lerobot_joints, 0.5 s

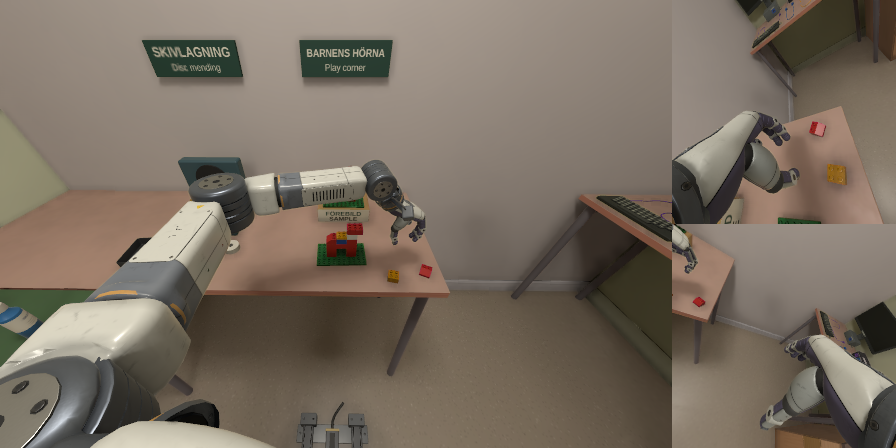R joints 86 90 -46 125 -89 92 -144, 400 -380 324, 0 0 -100, 100 0 0, 96, tips 15 -12 123, 21 106 124, 4 106 125, -13 107 122, -28 104 102. L joints 86 30 -87 84 81 -54 9, 638 40 121, 0 0 -100, -68 73 0, 45, tips 15 -17 124, 24 -76 125, 6 -76 125, -10 -40 66, -21 -39 60. Torso joints 613. Base. Head 23 39. Camera 129 34 555, 71 31 -63, 40 -92 0
{"right_j1.pos": 85.7, "right_j2.pos": 89.9, "right_j3.pos": -46.2, "right_j4.pos": 125.5, "right_j5.pos": -88.6, "right_j6.pos": 92.0, "right_j7.pos": -144.4, "right_grip.pos": 100, "right_thumb_x.pos": 14.9, "right_thumb_y.pos": -12.0, "right_thumb_z.pos": 123.1, "right_index_x.pos": 21.1, "right_index_y.pos": 105.6, "right_index_z.pos": 124.2, "right_middle_x.pos": 3.9, "right_middle_y.pos": 106.3, "right_middle_z.pos": 125.3, "right_ring_x.pos": -12.5, "right_ring_y.pos": 106.7, "right_ring_z.pos": 121.6, "right_little_x.pos": -28.1, "right_little_y.pos": 104.4, "right_little_z.pos": 102.2, "left_j1.pos": 86.1, "left_j2.pos": 29.6, "left_j3.pos": -87.0, "left_j4.pos": 84.1, "left_j5.pos": 80.8, "left_j6.pos": -54.0, "left_j7.pos": 9.4, "left_grip.pos": 46, "left_thumb_x.pos": 14.9, "left_thumb_y.pos": -16.8, "left_thumb_z.pos": 124.1, "left_index_x.pos": 24.1, "left_index_y.pos": -76.1, "left_index_z.pos": 125.1, "left_middle_x.pos": 6.0, "left_middle_y.pos": -76.5, "left_middle_z.pos": 125.2, "left_ring_x.pos": -10.1, "left_ring_y.pos": -40.1, "left_ring_z.pos": 65.6, "left_little_x.pos": -21.3, "left_little_y.pos": -38.8, "left_little_z.pos": 59.6, "t1.pos": 612.5, "forward.pos": 0.0, "left.pos": 0.0, "turn_left.pos": 0.0, "pan.pos": 23.3, "tilt.pos": 39.1}

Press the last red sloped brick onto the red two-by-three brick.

{"right_j1.pos": 85.7, "right_j2.pos": 89.9, "right_j3.pos": -46.3, "right_j4.pos": 125.4, "right_j5.pos": -88.6, "right_j6.pos": 92.0, "right_j7.pos": -144.5, "right_grip.pos": 100, "right_thumb_x.pos": 14.9, "right_thumb_y.pos": -12.0, "right_thumb_z.pos": 123.1, "right_index_x.pos": 21.1, "right_index_y.pos": 105.6, "right_index_z.pos": 124.3, "right_middle_x.pos": 3.9, "right_middle_y.pos": 106.3, "right_middle_z.pos": 125.3, "right_ring_x.pos": -12.6, "right_ring_y.pos": 106.7, "right_ring_z.pos": 121.6, "right_little_x.pos": -28.2, "right_little_y.pos": 104.3, "right_little_z.pos": 102.2, "left_j1.pos": 81.8, "left_j2.pos": 20.7, "left_j3.pos": -81.8, "left_j4.pos": 70.0, "left_j5.pos": 95.6, "left_j6.pos": -58.0, "left_j7.pos": -24.8, "left_grip.pos": 46, "left_thumb_x.pos": 14.5, "left_thumb_y.pos": -16.0, "left_thumb_z.pos": 124.0, "left_index_x.pos": 24.1, "left_index_y.pos": -76.2, "left_index_z.pos": 125.0, "left_middle_x.pos": 6.0, "left_middle_y.pos": -75.9, "left_middle_z.pos": 125.2, "left_ring_x.pos": -10.2, "left_ring_y.pos": -40.0, "left_ring_z.pos": 65.6, "left_little_x.pos": -20.5, "left_little_y.pos": -38.9, "left_little_z.pos": 59.1, "t1.pos": 612.5, "forward.pos": -0.1, "left.pos": -0.1, "turn_left.pos": 0.0, "pan.pos": 23.3, "tilt.pos": 39.1}
